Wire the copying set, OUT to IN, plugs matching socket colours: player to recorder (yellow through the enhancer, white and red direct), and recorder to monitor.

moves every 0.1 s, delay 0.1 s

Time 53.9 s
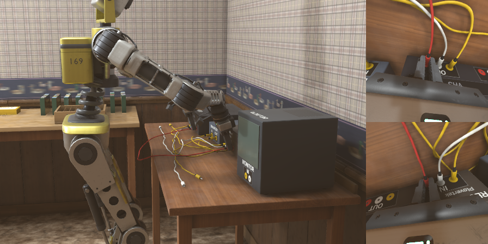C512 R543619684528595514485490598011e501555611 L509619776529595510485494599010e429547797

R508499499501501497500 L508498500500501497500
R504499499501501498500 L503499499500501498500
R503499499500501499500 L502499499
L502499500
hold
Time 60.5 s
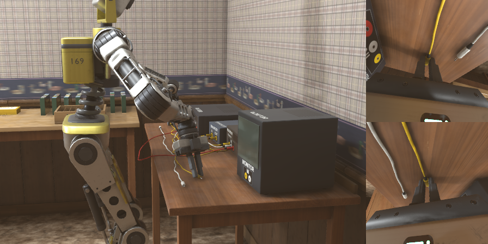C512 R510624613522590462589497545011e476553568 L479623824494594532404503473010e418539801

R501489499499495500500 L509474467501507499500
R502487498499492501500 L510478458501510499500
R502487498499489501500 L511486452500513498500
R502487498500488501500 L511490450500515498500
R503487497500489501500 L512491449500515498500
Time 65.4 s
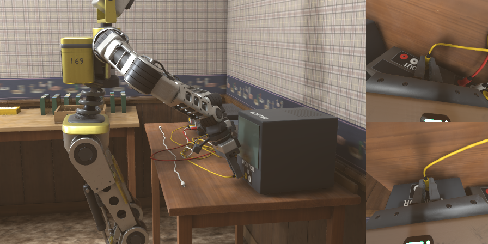C512 R543619597543590501476511596011e471534556 L545619659536590476487531594010e478559726

R511497504501499498500 L511500504500499498500
R512497504 L511500504
R513496504501499497500 L513500504
R512496504 L512500504
R512496504 L511500504
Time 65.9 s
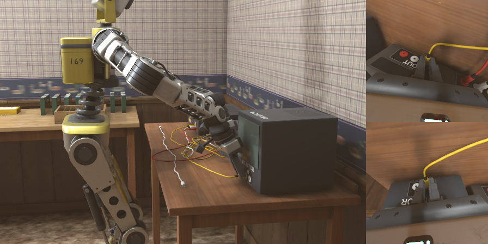C512 R544619597542591501475510596011e472535557 L547619659536590476486531594010e479558725

hold
R511496504 L510500504
R507497502501500497500 L507500503
R504499501501500498500 L503500501500499498500
R503499501
L503500501
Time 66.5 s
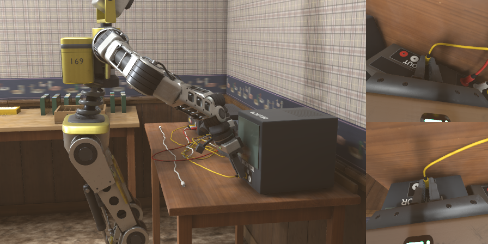C512 R544619597542591501475510596011e472534557 L547619659536590476486531594010e479559725

R503499501500500499500 L503500501500500499500
hold
hold
R501499500 L501500500
R499500499500500500510 L499500499500500500510
R498500499 L498500499500500500506
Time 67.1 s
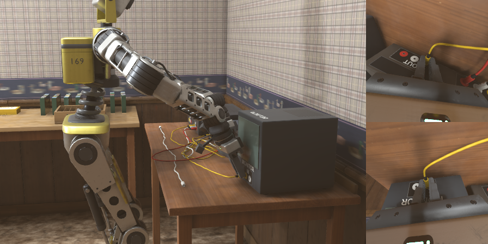C512 R544619597543590501475510596011e472534557 L547619659536590476486531594013e479559725

hold
hold
R500500500 L500500501
R499498500 L497494502
R498495501500501500500 L493487506
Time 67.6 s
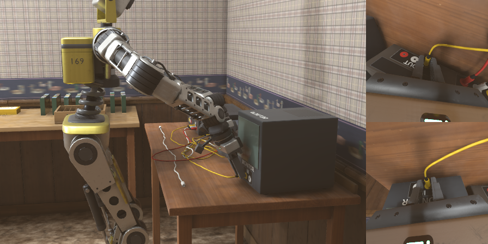C512 R544619597543590501476510596021e472534556 L546619659536590476486531594016e479559725

R496491500500503500500 L487480516501497500500e497505525
R493488500500506500500 L481476527501494501503
R491486500501510500500 L477480536502490501500
R491486499501514500500 L477486543503487501500
R490488499501515500500 L477490545502487501500
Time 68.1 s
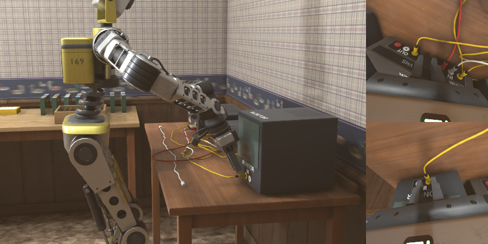C512 R540613597543590497488510599021e470532555 L537608672538591482475529593019e477561741

R489488500501514499500 L477491546502486501500e483506536
R487489499501514500500 L476493547503486502500e481505533
R487490499501514500500 L476495547503486502500e481502533
R487491499501514500500 L477497547502486502500e479501533
R485492499501515500500 L477499547502486502500e477500532
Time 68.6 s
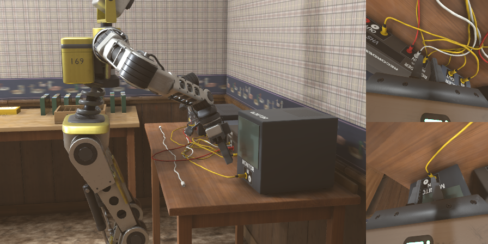C512 R534607596541590487515507599021e468529553 L523604698540592496452525584019e467563760

R484494499501515500500 L477500547502486502500e476498531
R484496499501514499500 L476501547502487502500e474497530
R484497499501514499500 L476501547502487502500
R483498500501514500500 L477500547503486502500
R484499500501514500500 L477500547502486502500
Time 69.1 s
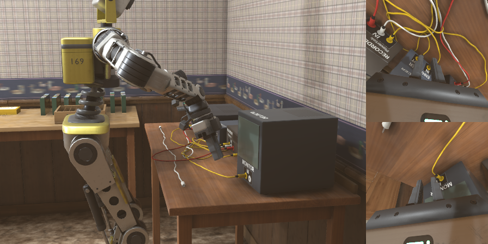C512 R525604596537590478542505590021e466528553 L510603724536593509431520569019e453561778

R484499499501514499500 L476501546502486503500
R483499499501515499500 L477500547502486503500
R483500499500515500500 L477500547501487502500
R484501500500514500500 L477500546501487502500
R483502499501514499500 L477500546501486503500
